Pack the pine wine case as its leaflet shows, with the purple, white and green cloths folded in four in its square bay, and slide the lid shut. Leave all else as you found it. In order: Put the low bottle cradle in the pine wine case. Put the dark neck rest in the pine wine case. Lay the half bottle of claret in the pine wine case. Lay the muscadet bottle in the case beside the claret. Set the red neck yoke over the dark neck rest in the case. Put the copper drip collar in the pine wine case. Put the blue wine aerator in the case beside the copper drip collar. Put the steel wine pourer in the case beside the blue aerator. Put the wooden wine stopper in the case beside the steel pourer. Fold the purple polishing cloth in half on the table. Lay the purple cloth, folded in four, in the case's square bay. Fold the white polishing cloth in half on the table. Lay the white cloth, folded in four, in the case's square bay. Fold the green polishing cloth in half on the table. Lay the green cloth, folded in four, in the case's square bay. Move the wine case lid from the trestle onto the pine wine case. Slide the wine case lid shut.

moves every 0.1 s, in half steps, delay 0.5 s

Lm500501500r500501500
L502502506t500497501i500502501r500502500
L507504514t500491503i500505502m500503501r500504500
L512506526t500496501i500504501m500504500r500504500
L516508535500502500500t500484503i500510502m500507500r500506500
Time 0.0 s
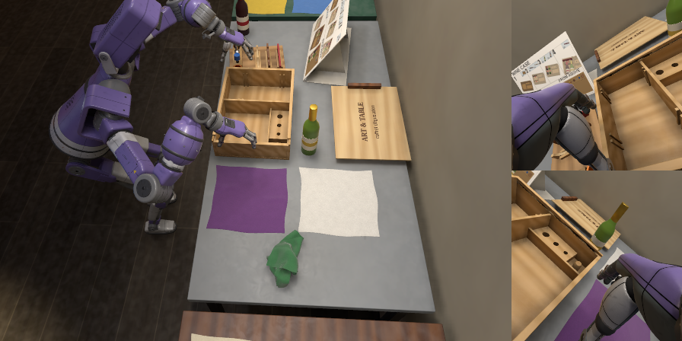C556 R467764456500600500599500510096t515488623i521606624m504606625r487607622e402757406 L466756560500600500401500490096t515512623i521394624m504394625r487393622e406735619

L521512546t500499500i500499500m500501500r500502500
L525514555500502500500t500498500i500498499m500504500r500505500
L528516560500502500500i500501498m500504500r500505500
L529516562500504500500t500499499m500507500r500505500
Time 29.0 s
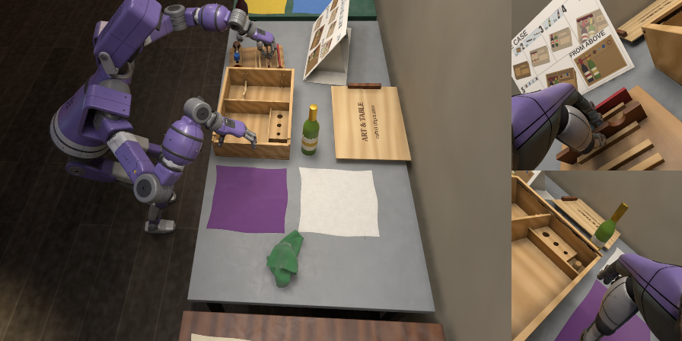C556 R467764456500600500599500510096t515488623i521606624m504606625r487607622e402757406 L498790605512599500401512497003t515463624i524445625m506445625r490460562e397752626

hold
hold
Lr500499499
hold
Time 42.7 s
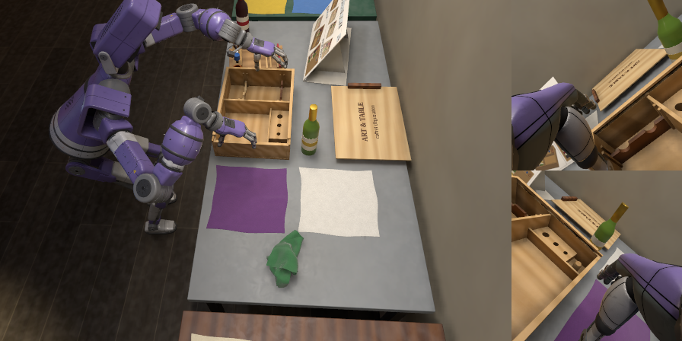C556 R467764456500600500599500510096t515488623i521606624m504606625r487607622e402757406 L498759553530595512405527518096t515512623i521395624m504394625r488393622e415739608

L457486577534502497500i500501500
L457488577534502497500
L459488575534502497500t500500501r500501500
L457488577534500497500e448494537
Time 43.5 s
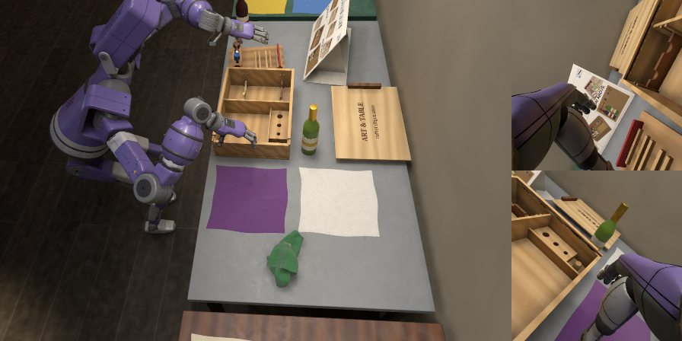C556 R467764456500600500599500510096t515488623i521606624m504606625r487607622e402757406 L481753587536576553408521532096t515511623i521396624m504395625r488394622e396735628

L466510585534500497500
L469516588533502495500
L472522591533502495500
L474530591533502495500
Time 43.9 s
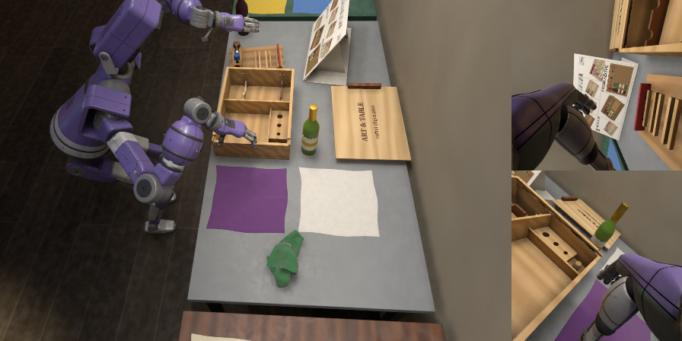C556 R467764456500600500599500510096t515488623i521606624m504606625r487607622e402757406 L471751605539559570409515538096t515510624i521396625m504395625r488395622e381735636

L477532588531502496500
L480530578527500497500
L484524563522500497500
L488518547516502499500
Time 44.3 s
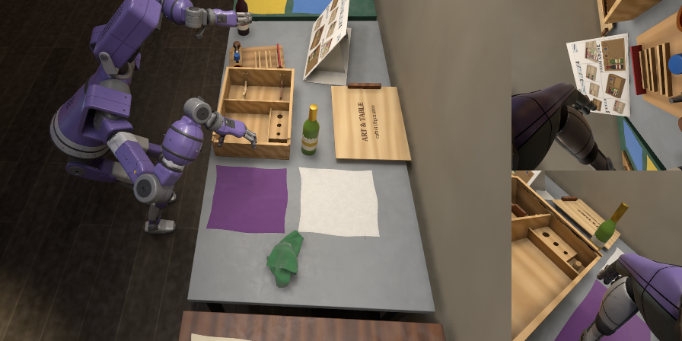C556 R467764456500600500599500510096t515488623i521606624m504606625r487607622e402757406 L465753625542538582410509542096t515510624i521397625m504396625r488395622e365740642

L492514534512502499500
L496508519506500498500
hold
hold
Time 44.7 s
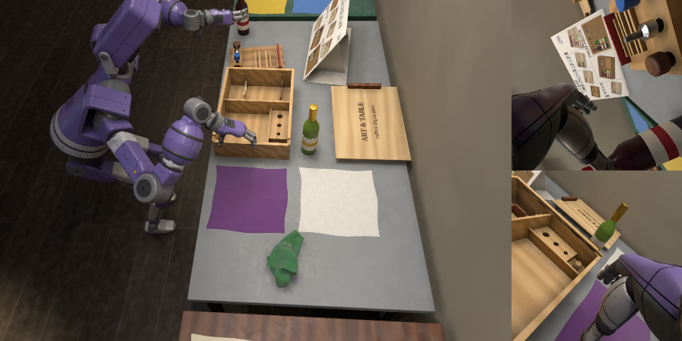C556 R467764456500600500599500510096t515488623i521606624m504606625r487607622e402757406 L460759643543518588410501544096t515510624i521397625m504396625r488395622e351743643

L502504503i500499500m500501500
L505510511t500498500i500501500m500502500r500502500
L509518518
L512524521t500497500i500502500m500503500
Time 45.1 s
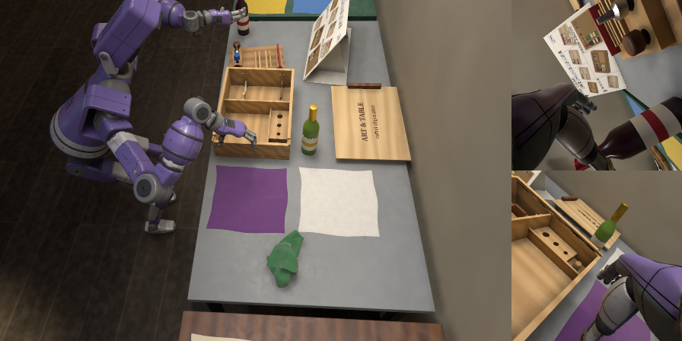C556 R467764456500600500599500510096t515488623i521606624m504606625r487607622e402757406 L459760647544514589410500544096t515510624i521397625m504396625r488395622e348743643

L514532529t500495501i500502500m500501500r500503500
L516536535t500496501i500503500m500503500r500502500
L517536537t500496501i500501500m500501500r500504500
L519536536t500491501i500504501m500503500r500505500
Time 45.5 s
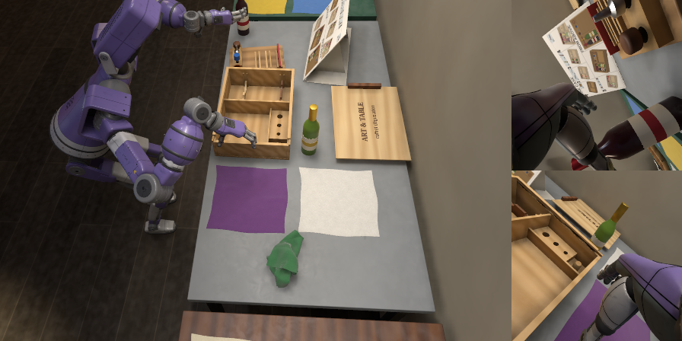C556 R467764456500600500599500510096t515488623i521606624m504606625r487607622e402757406 L460762649544514589410501544096t515508624i521398625m504397625r488397622e349743643

L517528532t500498500i500503500m500504500r500504500
L513522527t500498500m500502500r500504500
L509516521t500493500i500506500m500503500
L507510514t500501499i501501500m500503500
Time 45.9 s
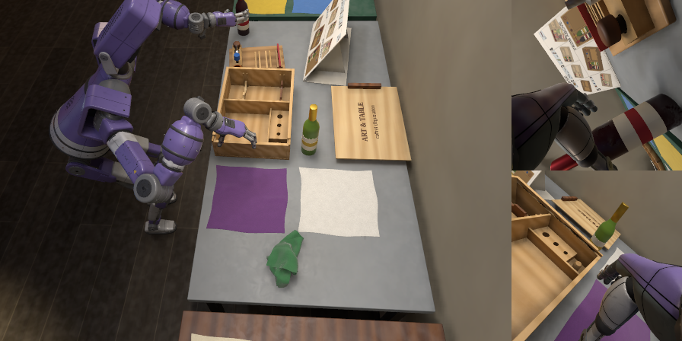C556 R467764456500600500599500510096t515488623i521606624m504606625r487607622e402757406 L464770656544514589410501544089t515504625i521401625m504400625r488400622e351744643

L504504509t500495500i500503500
Lt500505499i500498499
Li500499500
hold
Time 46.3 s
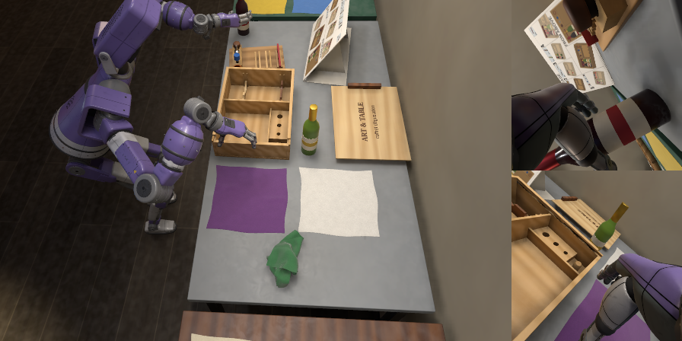C556 R467764456500600500599500510096t515488623i521606624m504606625r487607622e402757406 L467775662544514589410500544077t515497625i520407626m504403625r488405622e354745643

L500500500t500497500i500504500m500503500r500502500
Lt500494500m500505500r500504500
Lm500505500r500504500
Lt500495500i500505500m500505500r500504500
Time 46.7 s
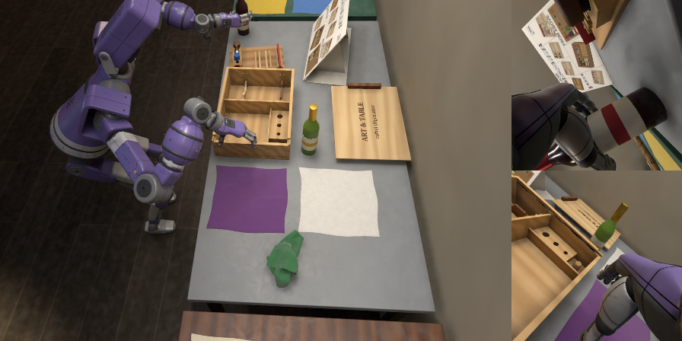C556 R467764456500600500599500510096t515488623i521606624m504606625r487607622e402757406 L467776663544514589410501544078t515499624i521406625m504405625r488405622e354745643

Lt500495500i500505500m500505500r500505500
Lt500495500i500505500m500505500
Lt500495500i500505500m500505500r499505500
Lt500495500i500501500m500505500r499505500
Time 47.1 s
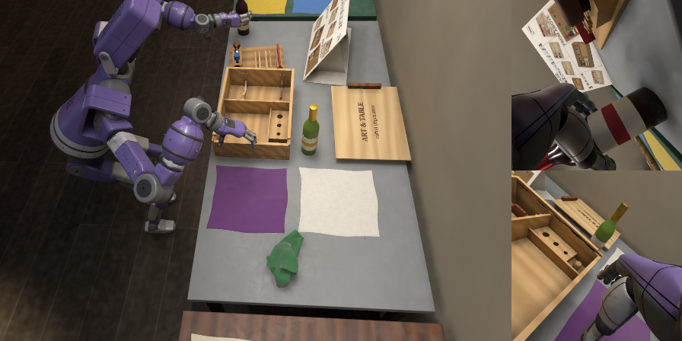C556 R467764456500600500599500510096t515488623i521606624m504606625r487607622e402757406 L467776663544514589410501544071t515495624i521410625m504410625r488409622e354745643

Lt500496500m500501500r500505500
Lt500496500i500499500m500499500r500505500
Lt501482498i500512499m500506499r500502500
Lt503462490i500523497m500513498r500505499
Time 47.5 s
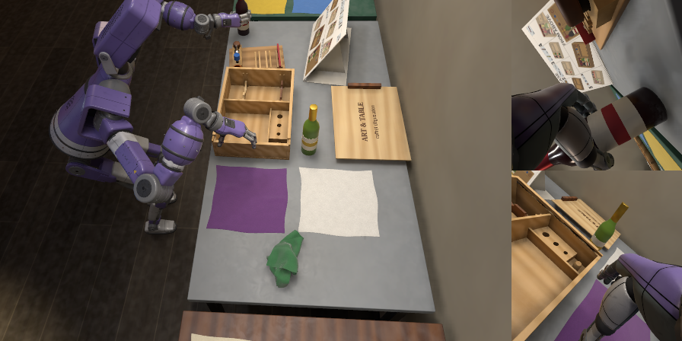C556 R467764456500600500599500510096t515488623i521606624m504606625r487607622e402757406 L468776663544514589410501544059t515489624i521416625m504415625r488414622e354745643

Lt505448480i499532493m500519496r501508499
Lr501509499
Lt505448478i499533492m501520495
hold
Li500534492
hold
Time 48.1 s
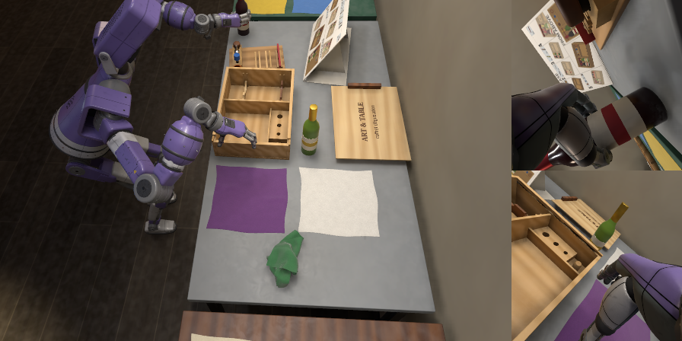C556 R467764456500600500599500510096t515488623i521606624m504606625r487607622e402757406 L468776663544514589410500544053t515485624i521417625m504417625r487416622e354745643

hold
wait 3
L500494500
L500484500
L500472500
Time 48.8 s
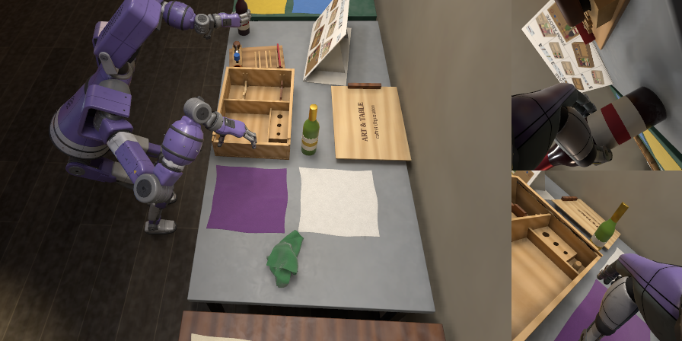C556 R467764456500600500599500510096t515488623i521606624m504606625r487607622e402757406 L468776663544514589410500544053t516485624i520417625m504417625r487417622e354745643

L500458500502500499500
L499448498t499448478r500508499
L501440497
L499436496500500500500
L501432490499500503500
L501432476497502509500t498448478i500534492
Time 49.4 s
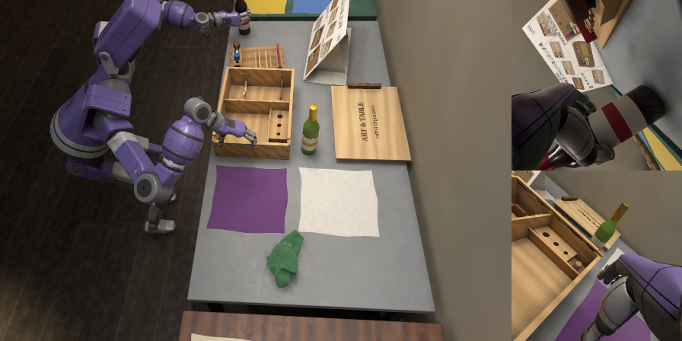C556 R468764456500600500599500510096t515488623i521606624m504606625r487607622e402757406 L468772663544515589410500544052t520485625i520417625m504418625r488419621e353744643

L502442460496506515500
L503462450496508519500
Re500500500 L502478446496508522500t497448478e521484498
L504486445496508522500
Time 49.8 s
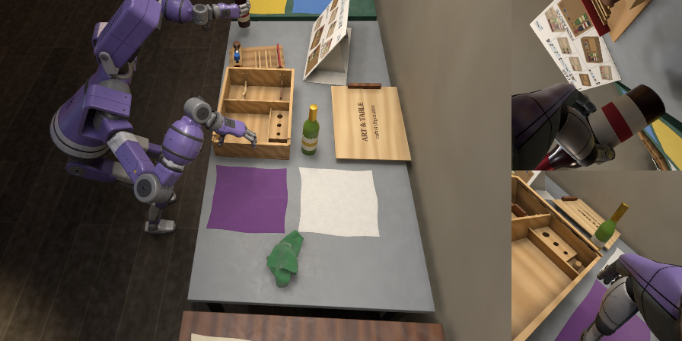C556 R468764456500600500599500510096t515488623i521606624m504606625r487607622e402757406 L468760663544515589410500544052t520485625i520417625m504418625r487419621e352743643

L503488447497508521500
L502494446496508522500
L502490446496506522500
L502490446494506523500
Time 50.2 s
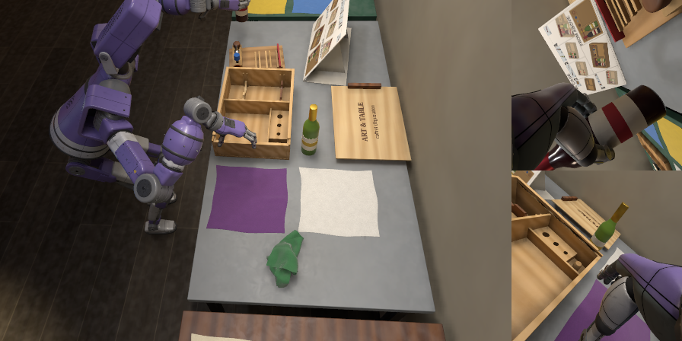C556 R468764456500600500599500510096t515488623i521606624m504606625r487607622e402757406 L468751654545523586413490548052t519485625i521417625m504418625r487419621e355740643

L504490445493508522500
L504488445494508521500t498448477i499533492r501508499
L502490446496508522500
L504488445496508522500e542472484
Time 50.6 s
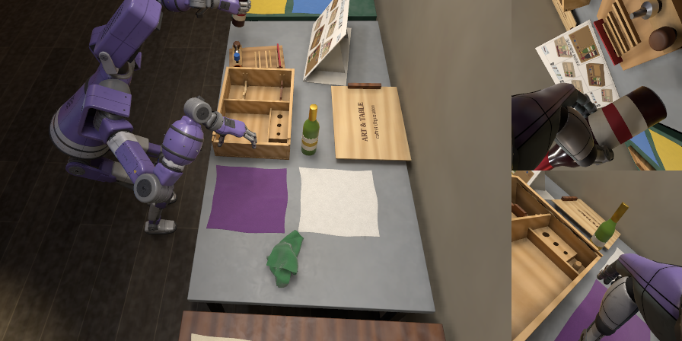C556 R468764456500600500599500510096t515488623i521606624m504606625r487607622e402757406 L469749640545535582420475554053t518485625i521417625m504418625r487418621e362737642

L503490447496506522500
L504490445494506523500
L504492445494506523500
L504492445496508522500
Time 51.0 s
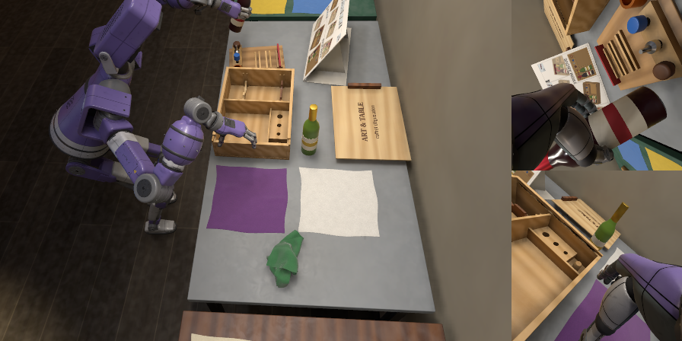C556 R468764456500600500599500510096t515488623i521606624m504606625r487607622e402757406 L469748630543545578427466560053t517485624i521417625m504418625r488418621e371734640

L505496446494508521500
L507498445494508521500
L507498442494508523500
L508500444494506523500e548480463
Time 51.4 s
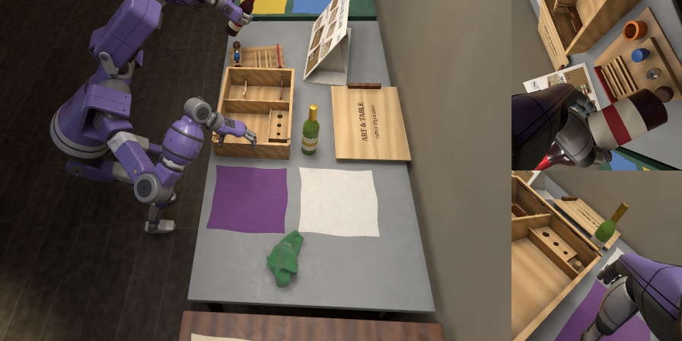C556 R468764456500600500599500510096t515488623i521606624m504606625r487607622e403757406 L470747616538556573439455566053t514485624i521418625m504418625r488417621e381728635

L511502445496506522500e544476461
L512504442496508522500
L510506443496508522500
L513508443496508522500
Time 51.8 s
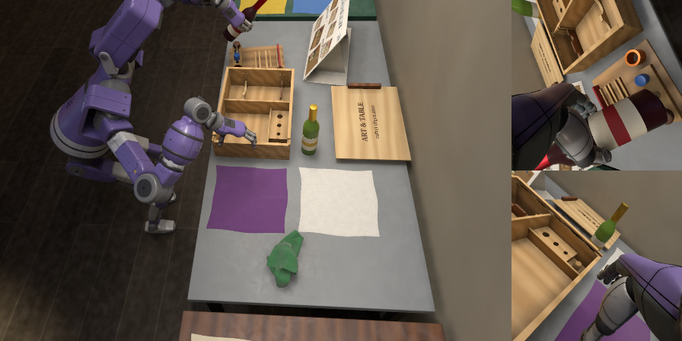C556 R468764456500600500599500510096t515488623i521606624m504606625r487607622e403757406 L472747604532565569452449571053t514485624i521418625m504418625r488417621e391725629

L514508442494508523500t504448478
L514508442494506523500
L512508442494506521500
L513510441494508521500
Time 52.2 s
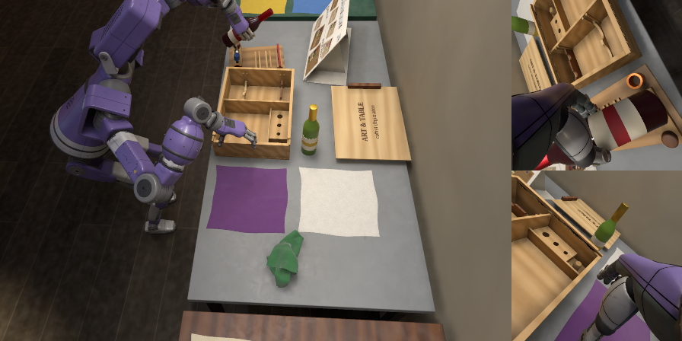C556 R468764456500600500599500510096t515488623i521606624m504606625r487607622e402757406 L474749593525572565463445575053t513485624i521418625m504417625r488417621e401721620

L513510441496508522500
L514510442496508522500e539494428
L514510442496508522500
L513510441496508522500
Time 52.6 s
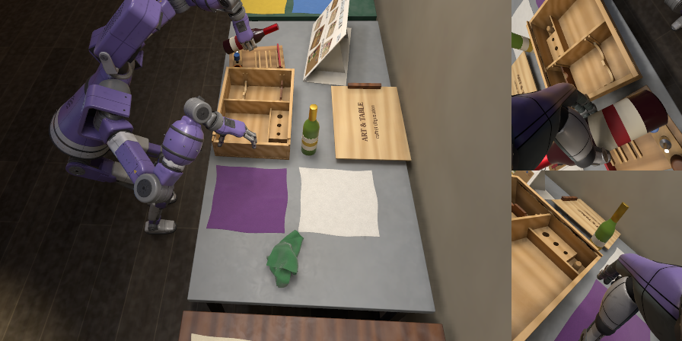C556 R468764456500600500599500510096t515488623i521606624m504606625r487607622e402757406 L476752580515578561477443579053t513485624i521418625m504417625r488417621e411721609

L513510443494506521500
L513510448494506521500t505448478r500509500
L512512456497506517500
L506518469498504511500
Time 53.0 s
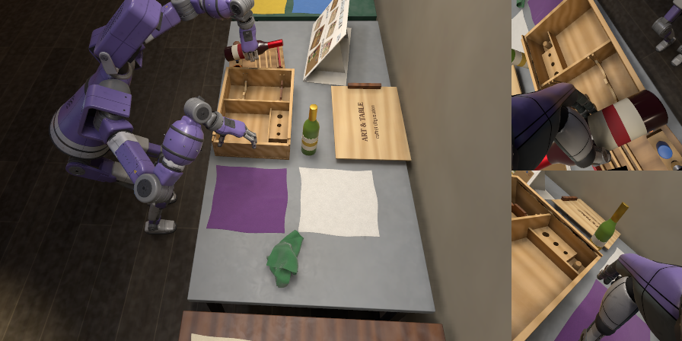C556 R468764456500600500599500510096t515488623i521606624m504606625r487607622e403758406 L479755566503582557494443582053t513485624i521418625m504417625r488416621e419721593

L503524486499502506500
L499522496t507448478
L499514498
L500506500
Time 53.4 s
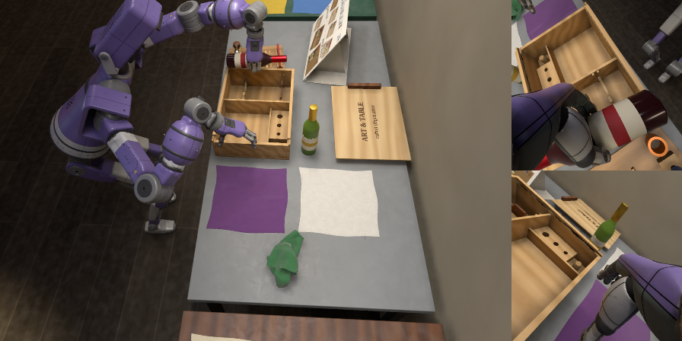C556 R468764456500600500599500510096t515488623i521606624m504606625r487607622e403758406 L482759554493584554507447584053t513485624i521418625m504417625r488417622e425723574

L500500500
hold
hold
hold
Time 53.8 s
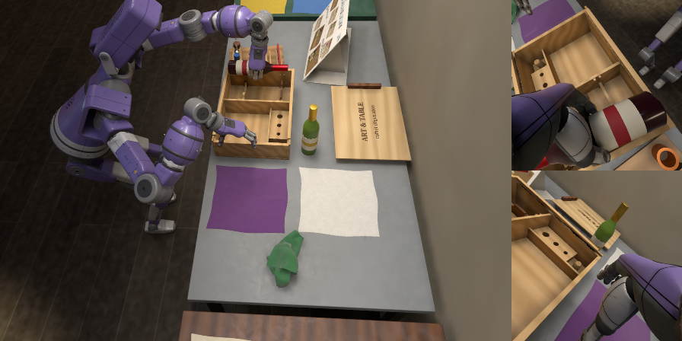C556 R468764456500600500599500510096t515488623i521606624m504606625r487607622e403758406 L482764552492584553509447585053t513485624i521418625m504417625r488417622e426726572

hold
L497494499t507448478
hold
hold
hold
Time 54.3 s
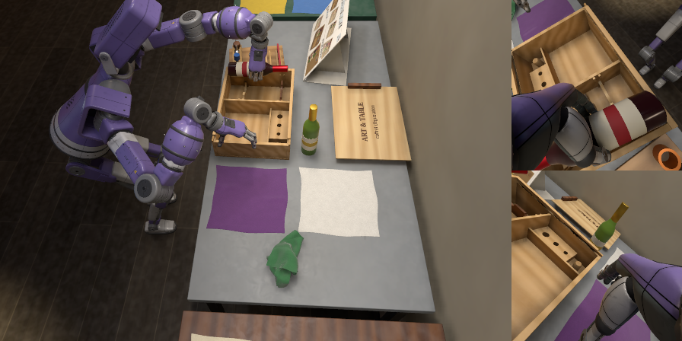C556 R468764456500600500599500510096t515488623i521606624m504606625r487607622e403758406 L482764553492584553509447585053t514485624i521418625m504418625r488418622e426726572

L499502498501500502500
L499510498
L499518498499498503500
L500522500499498503500
L502530499501498504500
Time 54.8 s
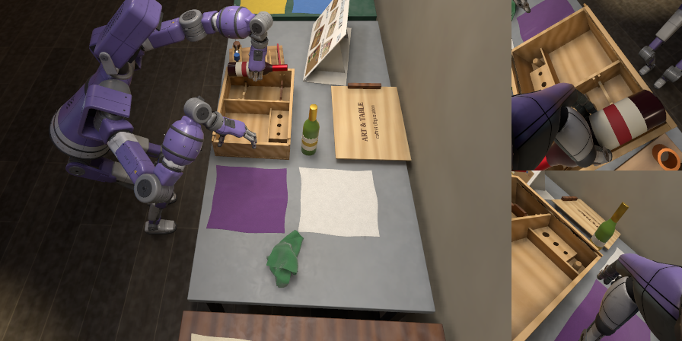C556 R468764456500600500599500510096t515488623i521606624m504606625r487607622e403758406 L482764553492584553508447585053t515485624i521417625m504418625r488418622e426726573

L501536497
L501538497501498504500
L502536499501498504500
L502532499
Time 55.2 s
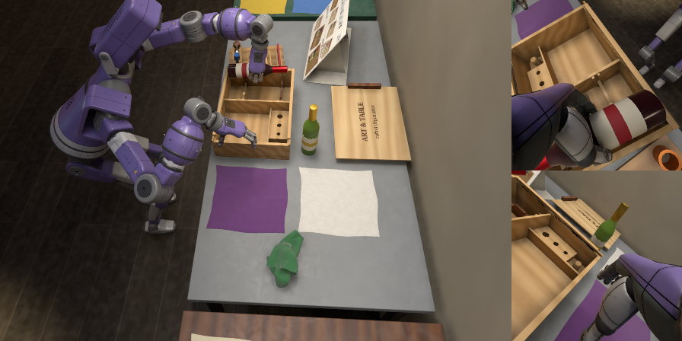C556 R468764456500600500599500510096t515488623i521606624m504606625r487607622e403758406 L482768553490584553509447585053t515485624i521417625m504418625r488418622e426728572

L501526497499500503500
L499518498499498503500
L499512498
L500504500
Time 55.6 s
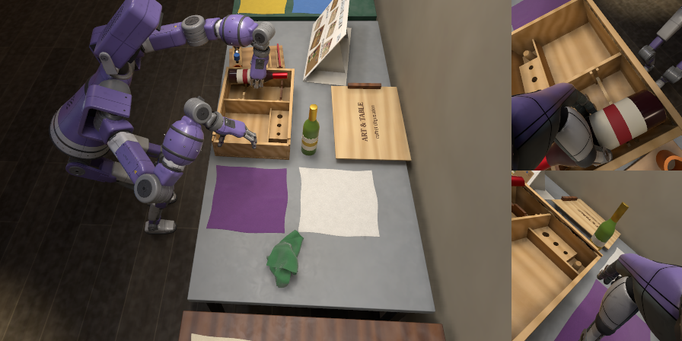C556 R468764456500600500599500510096t515488623i521606624m504606625r487607622e403758406 L483776552487583553509447584053t515485624i521417625m504418625r488418622e427733571

hold
hold
L499498498
L499502498501500502500
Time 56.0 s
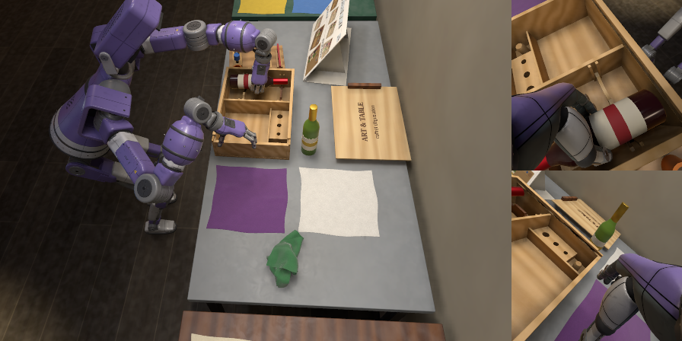C556 R468764456500600500599500510096t515488623i521606624m504606625r487607622e403758406 L483782552485583553509447585053t515485624i521417625m504418625r488418622e427736570

L500506500
L499510498501500504500
L497510499
L499510498499498503500
L500506500499498503500
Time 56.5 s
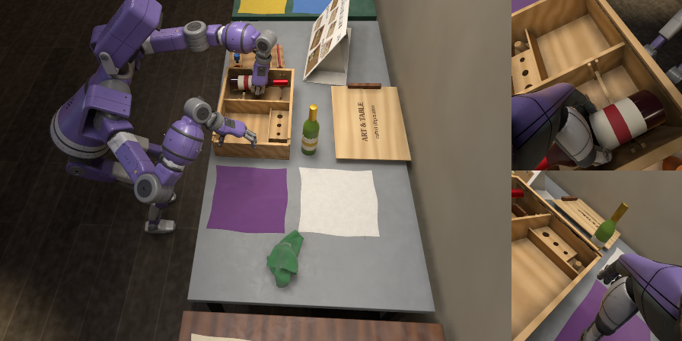C556 R468764456500600500599500510096t515488623i521606624m504606625r487607622e403758406 L483783552485583553509447585053t515485624i521417625m504418625r488418622e427736569

L499504498
hold
hold
hold
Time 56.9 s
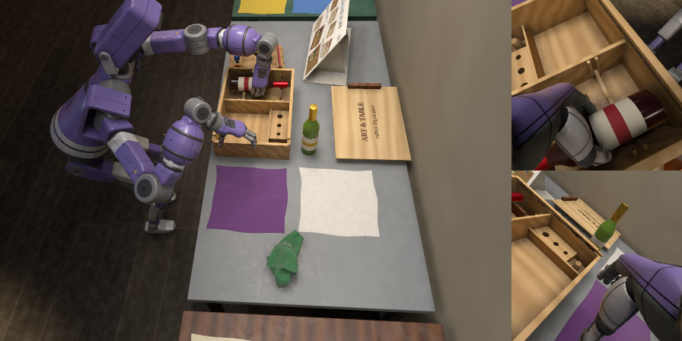C556 R468764456500600500599500510096t515488623i521606624m504606625r487607622e403758406 L483786552483583554510447584053t515485624i521417625m504418625r488418622e428738566

hold
L498500501t502471493i500517498m500510498r500504499
Lt500501500i500501500m500501500r500501500
Li500499500m500499500r500499500
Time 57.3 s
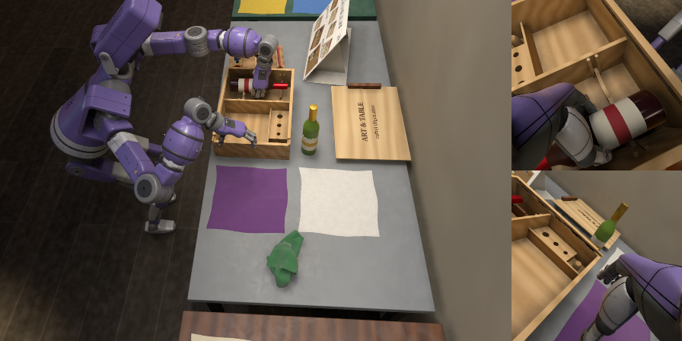C556 R468764456500600500599500510096t515488623i521606624m504606625r487607622e403758406 L483787552482583553510448585053t515485624i521417625m504418625r488418622e428739565

Lt500501500i500499500m500498500r500498500
Lt500501500i500498500m500498500r500497500
Lt500502500i500498500m500498500r500497500
Lt500509499i500492500m500492500r500492500
Li500492500m500491500r500492500
